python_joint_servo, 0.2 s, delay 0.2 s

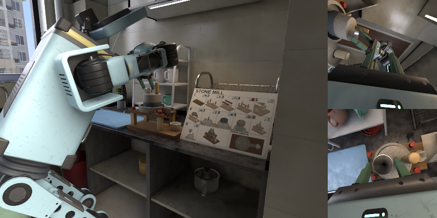R joints 134 -2 -88 87 -104 84 75, 521 124 263, 47 13 -87, 26 -96 0, 63. L joints 84 52 -27 84 146 -79 -145, 536 264 376, 0 -100 0, 10 0 99, 40. Torso joints 373. Base. Camera -155 -873 363, 62 76 -19, 78 -63 1
right.servo_j([2.339, -0.039, -1.542, 1.516, -1.811, 1.469, 1.311])
right.gripper.move(0.063)
left.servo_j([1.468, 0.906, -0.464, 1.461, 2.550, -1.383, -2.528])
left.gripper.move(0.040)
torso.move(0.373)
base.move(0.000, 0.000, 0.000)

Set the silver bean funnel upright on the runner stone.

right.servo_j([2.405, -0.047, -1.477, 1.460, -1.748, 1.525, 1.255])
